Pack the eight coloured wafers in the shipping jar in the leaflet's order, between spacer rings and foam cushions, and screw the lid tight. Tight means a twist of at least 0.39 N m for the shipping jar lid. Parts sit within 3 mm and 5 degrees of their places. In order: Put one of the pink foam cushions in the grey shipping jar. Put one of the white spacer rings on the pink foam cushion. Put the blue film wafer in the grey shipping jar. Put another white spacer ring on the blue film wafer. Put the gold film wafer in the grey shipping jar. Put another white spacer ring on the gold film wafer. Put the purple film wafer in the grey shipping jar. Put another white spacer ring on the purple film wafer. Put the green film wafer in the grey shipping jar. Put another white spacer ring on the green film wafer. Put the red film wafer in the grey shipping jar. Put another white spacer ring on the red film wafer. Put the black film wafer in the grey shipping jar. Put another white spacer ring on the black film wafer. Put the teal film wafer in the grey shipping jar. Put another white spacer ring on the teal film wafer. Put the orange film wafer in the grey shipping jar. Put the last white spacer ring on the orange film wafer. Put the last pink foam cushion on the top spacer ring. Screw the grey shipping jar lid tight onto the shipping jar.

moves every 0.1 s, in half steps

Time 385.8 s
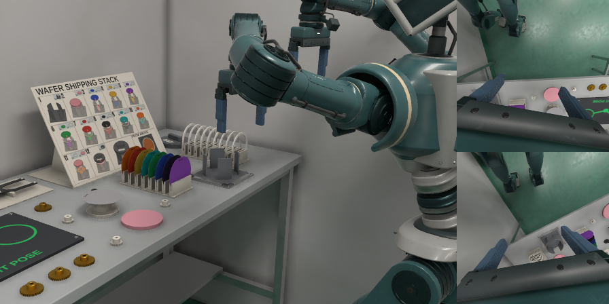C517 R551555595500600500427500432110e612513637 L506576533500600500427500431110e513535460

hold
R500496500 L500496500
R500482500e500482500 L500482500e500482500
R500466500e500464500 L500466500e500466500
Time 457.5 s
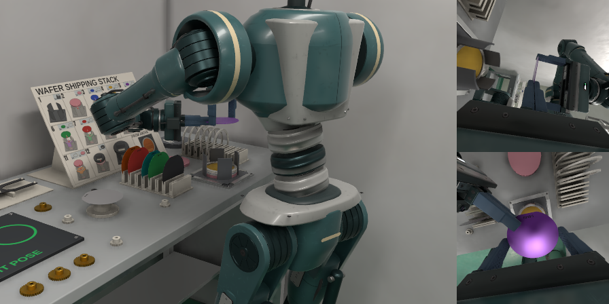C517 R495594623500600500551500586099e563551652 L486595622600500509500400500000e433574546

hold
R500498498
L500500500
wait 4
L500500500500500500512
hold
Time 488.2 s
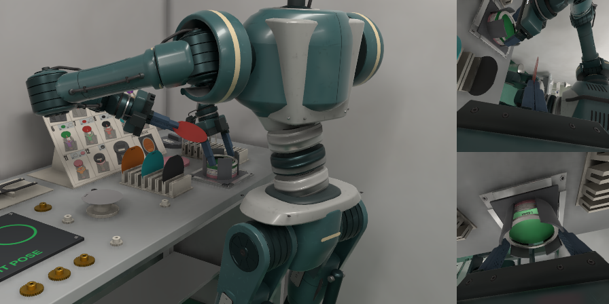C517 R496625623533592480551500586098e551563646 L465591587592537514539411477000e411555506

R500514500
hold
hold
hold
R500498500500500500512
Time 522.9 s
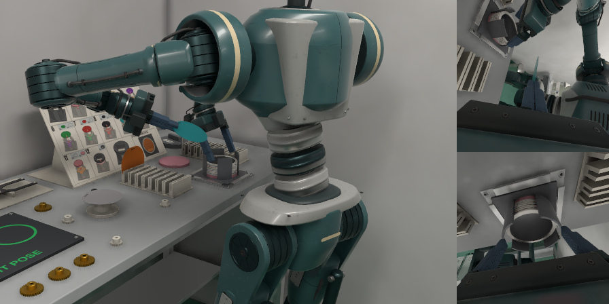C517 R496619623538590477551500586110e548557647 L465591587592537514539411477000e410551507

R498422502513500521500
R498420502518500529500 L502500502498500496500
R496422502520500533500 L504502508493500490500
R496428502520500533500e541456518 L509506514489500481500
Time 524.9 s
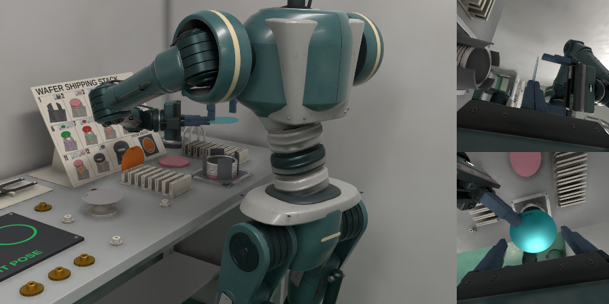C517 R495590623500600500551500586110e563541654 L485594623600499509499400500000e431568548

R500508500
R500514500
R500518500
R500516500
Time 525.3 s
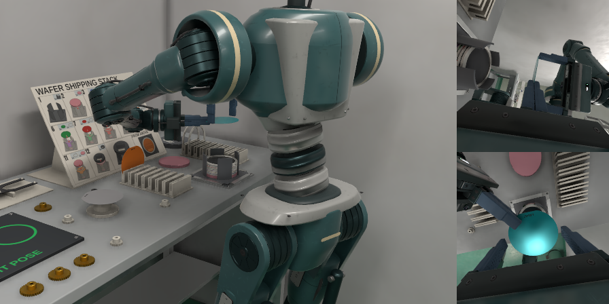C517 R495592623500600500551500586110e563542654 L485594623600499509499400500000e431568548

R500510500
hold
hold
R502500500500500500487
hold
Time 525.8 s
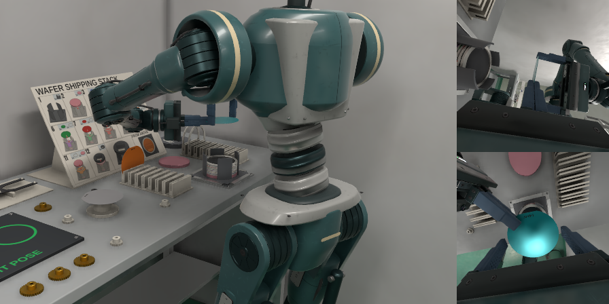C517 R495593623500600500551500586105e563543654 L485594623600499509499400500000e431568547

R500500500
hold
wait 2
R500500500500500500497 L500500502500500500512
hold
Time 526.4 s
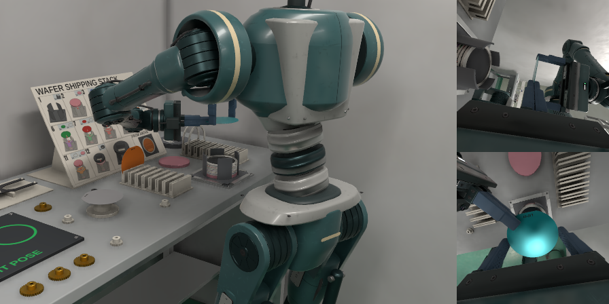C517 R495593623500600500551500586099e563543654 L485594623600499509499400500003e431568548

hold
hold
L494500498
L484500497
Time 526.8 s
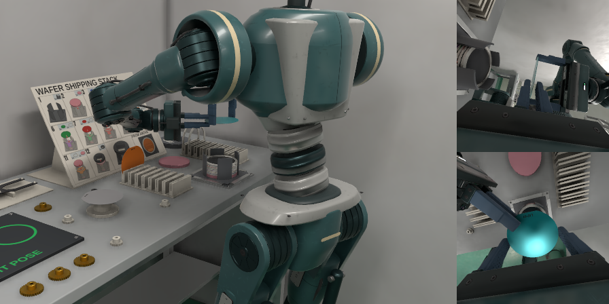C517 R495593623500600500551500586099e563543654 L485594623600499509499400500012e431568548

L462500496
L438500496
R500510500 L428500496
R500528500500500502500 L434500496
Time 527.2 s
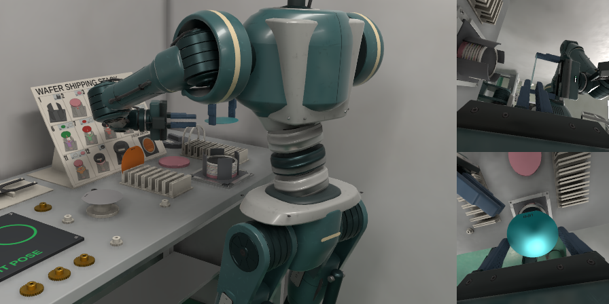C517 R495594623500600500551500586099e563543654 L473594622600499509499400500012e430567548

R500556500502500504500 L454500497
R502586498504500506500 L476500497
R502592498504498508500 L492500498
R500574498 L498500500
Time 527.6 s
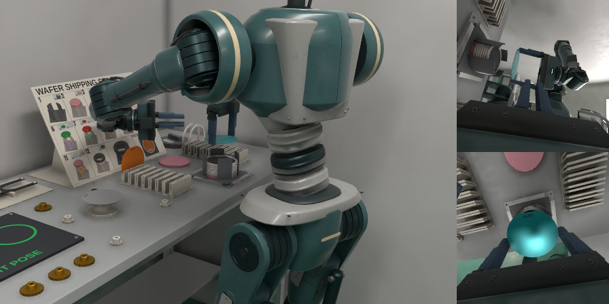C517 R495610623496600502551500586099e565551653 L467594621600499509499400500012e431567549

R500546500502500504500
R500524500
hold
hold
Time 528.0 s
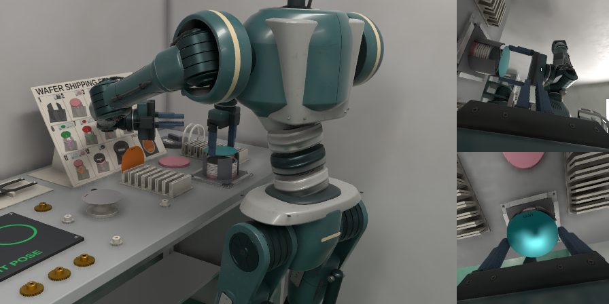C517 R495616623495600503551500586099e566554652 L467594621600499509499400500012e431566549

R500500500
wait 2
R500502500
R500506500502500500500
R500512500
R500516500
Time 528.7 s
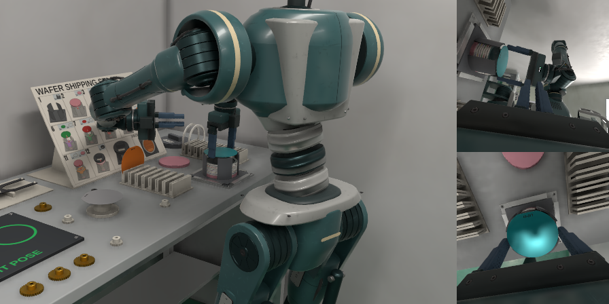C517 R495618623495600504551499586099e566555652 L467594621600499509499400500012e431566549

R502522500
R502524498
R500522500
R498516500
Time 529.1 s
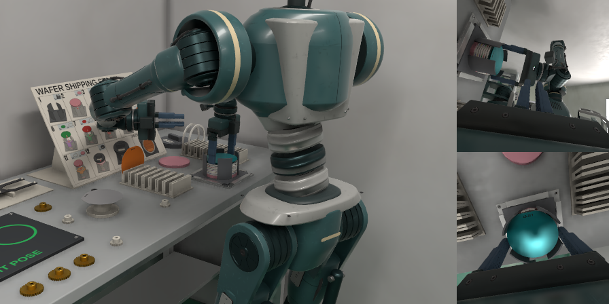C517 R495623623495600504551499586099e566557651 L467594621600499509499400500012e431566549

R500510500
hold
hold
R500500500500500500511
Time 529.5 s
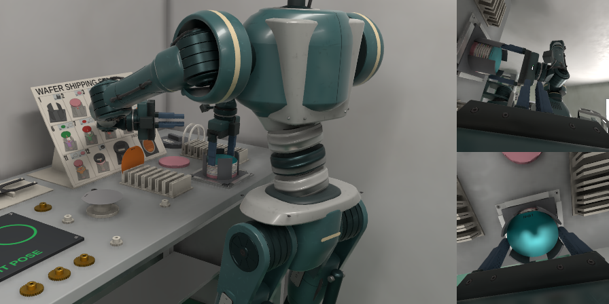C517 R495624623495600505551499586101e566557651 L467594621600499509499400500012e431566549

hold
hold
R500500500
R500492500 L496500498502500504500
R500476500 L492502492504500508500e486484493
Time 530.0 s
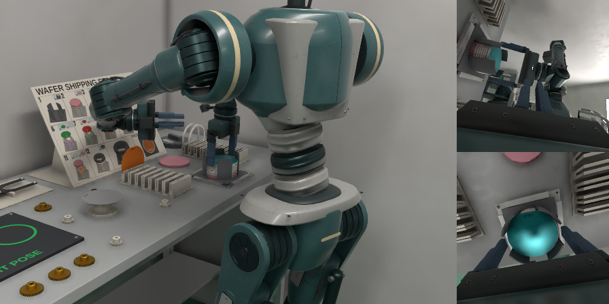C517 R495623623495600504551499586110e566557651 L466594621600500509500400500012e430566549

R496452506500500502500 L481502487509500516500e475476483
R493434518502500506500 L471502482515500523500
R484440541509500514500 L465502478518500531500
R474466570513500523500 L463502476518500533500
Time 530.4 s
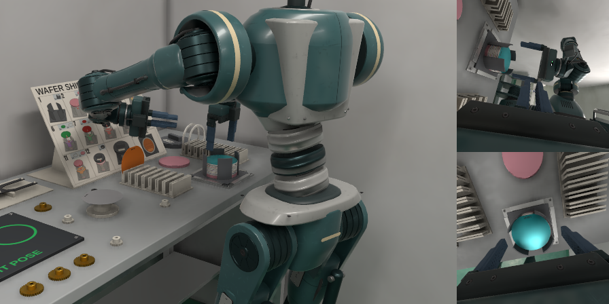C517 R493611627490599507551499586110e568552653 L461595617598515510516402490012e424560544

R465486590516500531500 L461502476520500533500
R464492598518500533500 L459504476520498531500
R464492598518500533500 L459502476520498531500
R463492596518500533500e532500498 L459502476518500531500
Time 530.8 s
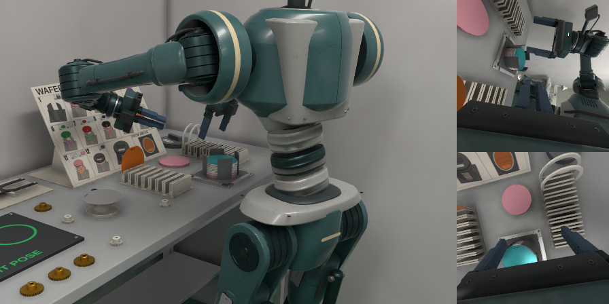C517 R487609645470594518551500586110e577551653 L453595613593534514537409478012e416554534

R461490596520500533500e528500498 L459502478518500533500
R461490596520498533500 L461502478520500533500
R465492594520500533500 L461504478520500533500
R467494590518500535500 L461506478518500531500
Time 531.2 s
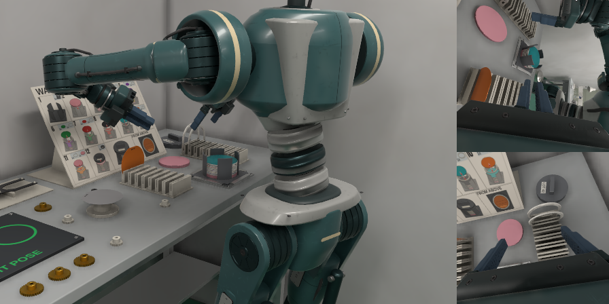C517 R479607666449581530550500586110e582552652 L445596608582553520557425466012e412547524

R470508576518500535500 L463508480518500531500
R479530553518500533500 L465512480520500533500
R488548529518500529500 L467514482520500533500
R493556510516500527500 L467516484518500531500
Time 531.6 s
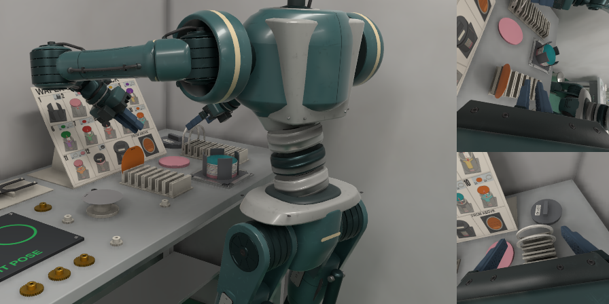C517 R474611681431560541551500586110e585560650 L436598603565570530574449456012e409543514

R496560500513500525500 L469518484518498531500e494480460
R498558496513500523500 L471520484518498533500e496482458
R500546496509500518500 L473522484520500533500
R502528498505500510500 L473522486520500531500
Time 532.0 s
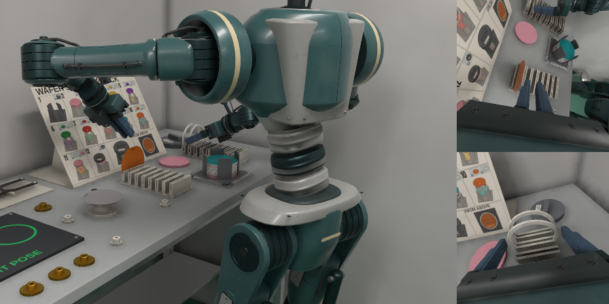C517 R474623680423545545550500586110e587576642 L429602600547578540584475452012e408540505

R500512500502500506500 L475524487518500531500
R500502500502500502500 L477526491518500529500
L488532501513500521500
L501536512507498512500
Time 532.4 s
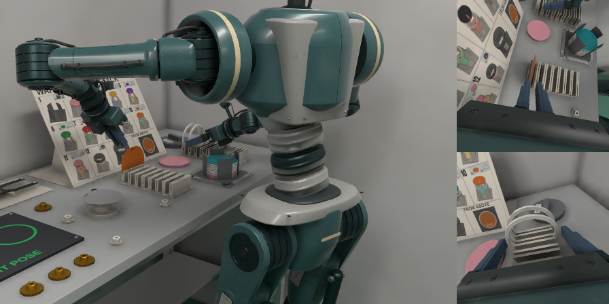C517 R474624680422543545550500586110e587578640 L425607598532581549586496450012e408541499

L511540521
L513540525
L511532521
L507520512
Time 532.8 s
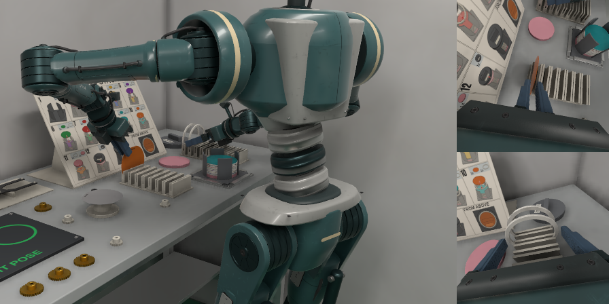C517 R474624680422543546550500586110e587578640 L427615602529581551587500450012e409544505

L502508506
hold
hold
hold
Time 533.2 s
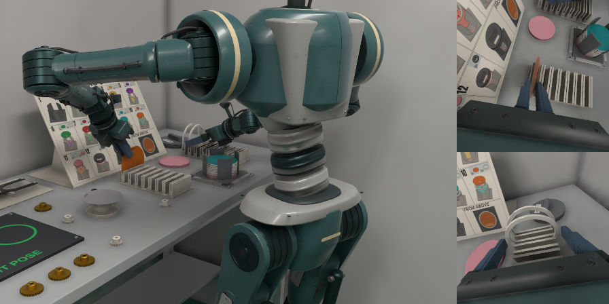C517 R474624680422543546550500586110e587578640 L428617604529581551587500450012e409545506

R500500500500500500485 L500500500500500500488
hold
hold
hold
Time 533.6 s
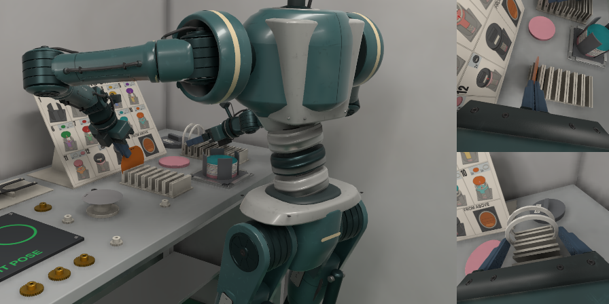C517 R474624680422543546550500586098e587578640 L428617604529581551587500450000e409545506

R500492500 L502492498500500500500
R500474500 L502476498
R502454498498500498496 L500454500
R504440494496500494500 L500436500e497470488
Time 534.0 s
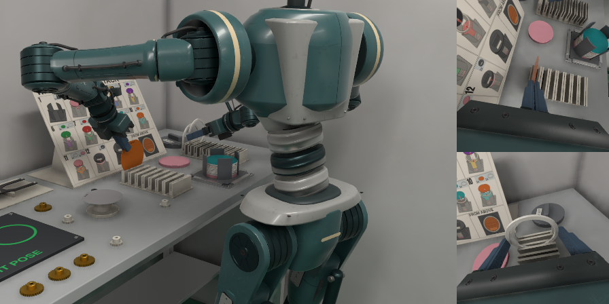C517 R474618680422544545550500586098e588575642 L428610604529581551587501450000e408543505

R505446484491500486500 L504424498500500498500e497464488
R510468469487500475500 L510414495498500494500e497462490
R516486461482500467500 L518424491491500486500
R516490459480500465500 L529452486485500477500
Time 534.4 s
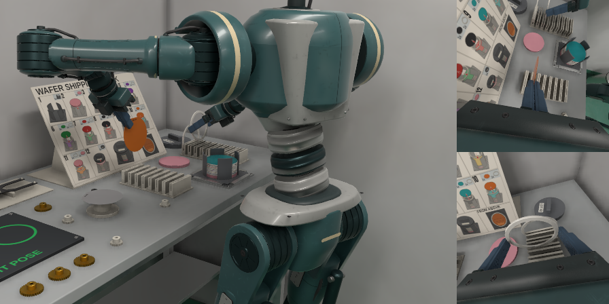C517 R476611675430559541551500586098e587562649 L430595603533581549587495451000e408535502

R516488461480500465500 L541478482482502471500
R516488459480500465500 L545492481482502467500
R518488457480498465500 L543500480482500467500
R517488455478498465500 L543500480480500469500
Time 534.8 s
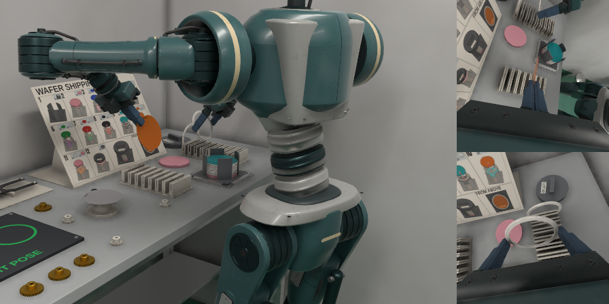C517 R480608665450581529550500587098e583553652 L440593598553576537582466453000e408537504

R518490457480500465500 L543500480480500469500
R518492457480500465500 L543500482482500469500
R517496455480500467500 L541498482482502469500
R519498451480500467500 L543498480480502467500
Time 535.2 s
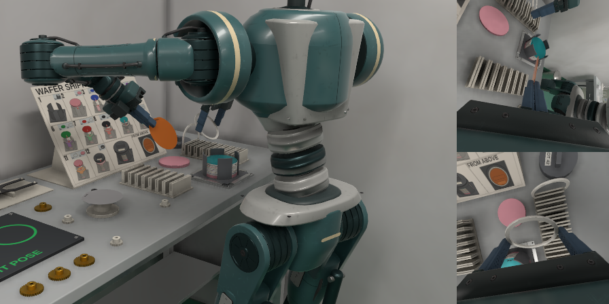C517 R484607655472595516550501587098e575549654 L449592594570566527570442459000e408540506

R521502449480500465500 L543498480480500467500
R521504449480500465500 L543498482482500469500
R521510447482500465500 L541498482482500469500
R523514445482502465500 L541496482482500469500
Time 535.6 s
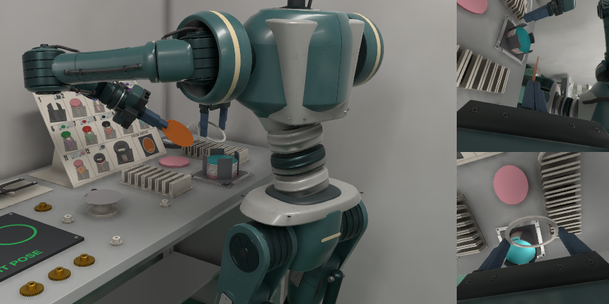C517 R488608644497600502550500586098e565548653 L458592590584551519554422469000e409544507

R523518443480502467500 L537496482482500471500
R523520441480500467500 L533496484484502473500e502514508
R523522441480500467500 L525498489489500479500
R523520443482500467500 L514500495493500488500
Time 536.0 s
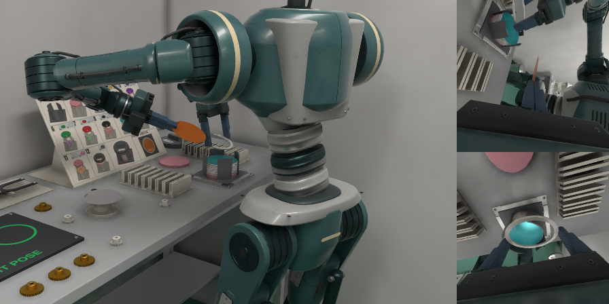C517 R493613631521597487551501586098e556551651 L465591587592537514540411477000e409548508

R519518449482500469500 L506500498
R514514459487500477500
R510508473491500484500
R507504486496500492500
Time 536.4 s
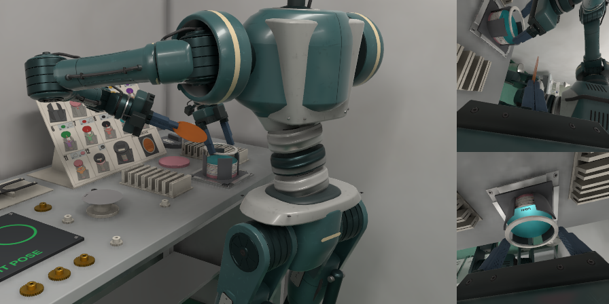C517 R496615623535591479551500586098e550555648 L465591587592537514539411477000e409548508

hold
R500502498
hold
hold
hold
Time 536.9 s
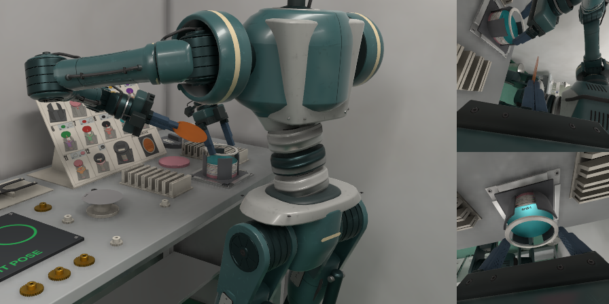C517 R496616623536591478551500586098e549555648 L465591587592537514539411477000e409548508

R500500500498500496500
R498500500496500494500
R498502500496500492500
R498504502498500492500
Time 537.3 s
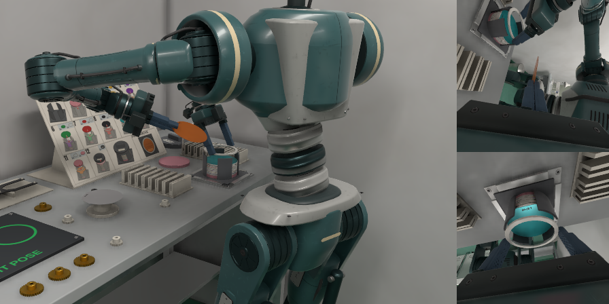C517 R496616623539589476551501586098e548555647 L465591587592537514539411477000e409548508

R500508502
R500512500
R500518500
R500522500
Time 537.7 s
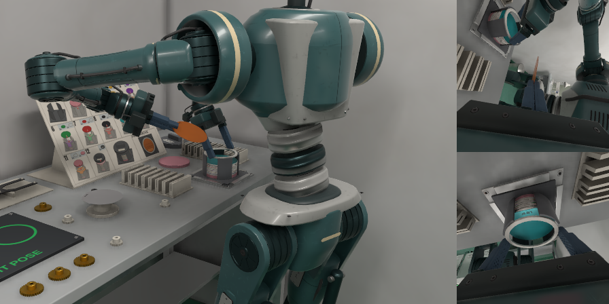C517 R496618623541588476551500586098e546557646 L465591587592537514539411477000e409548508

R500520500
R500516500
hold
hold
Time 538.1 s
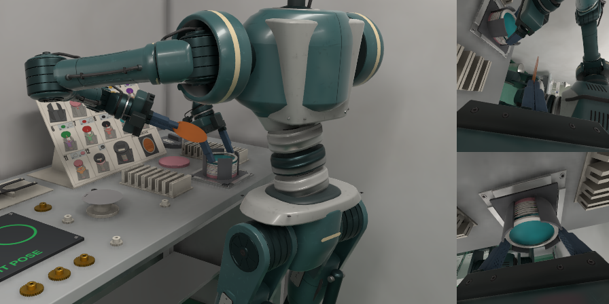C517 R496622623541588476551500586098e546558646 L465591587592537514539411477000e409548508

hold
R500500500500500500512
hold
hold
hold
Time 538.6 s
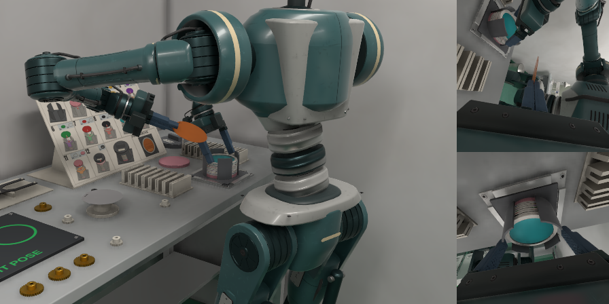C517 R496622623541588476551500586110e546558646 L465591587592537514539411477000e409548508

R500490500
R500472500500500502500
R498450502505500510500e515470515
R498432502511500519500e533456524
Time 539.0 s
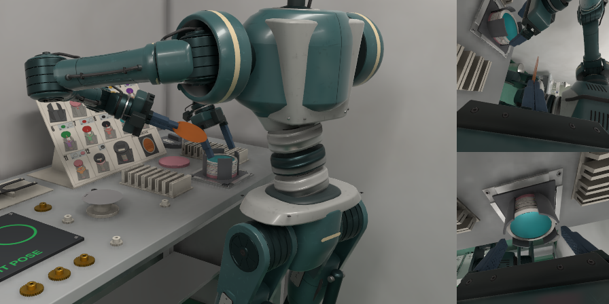C517 R495616623538589477551500586110e548555647 L465591587592537514539411477000e409548508

R498424502518500529500 L502500502498500498500
R498426502520500533500 L502502506496500494500
R496428502520500533500 L505504510491500486500
R496430502518500533500 L509506518487500477500
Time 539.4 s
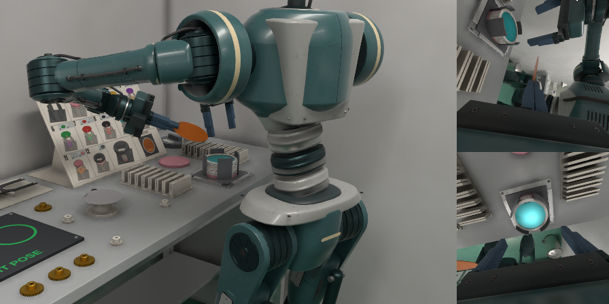C517 R495600623517598490551500586110e557546652 L465592588594533513535408480000e410550510

R496440502516500529500 L511506521484500471500
R498456502511500521500 L511508523482500469500
R498474500507500512500 L512508527482500469500
R498488500 L514506533482500469500
